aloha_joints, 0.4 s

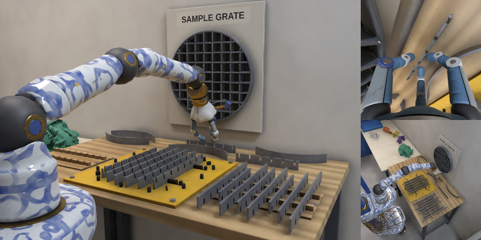R joints -6 67 -25 40 30 51 167, 811 -26 54, 43 0 -90, -90 0 -43, 30, tips 0 -23 146, 20 11 146, -20 12 147. Torso joints 518. Base. Camera -335 -613 354, 84 52 -18, 53 -85 -2
[-0.106, 1.175, -0.444, 0.702, 0.522, 0.886, 2.908, 0.21, 0.000, -0.023, 0.146, 0.020, 0.011, 0.146, -0.020, 0.012, 0.147, 0.518, 0.000, 0.000, 0.000]

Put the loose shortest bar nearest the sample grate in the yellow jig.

[-0.107, 1.206, -0.427, 0.738, 0.536, 0.809, 2.887, 0.15, 0.000, -0.019, 0.146, 0.016, 0.009, 0.146, -0.016, 0.010, 0.147, 0.518, 0.000, 0.000, -0.001]
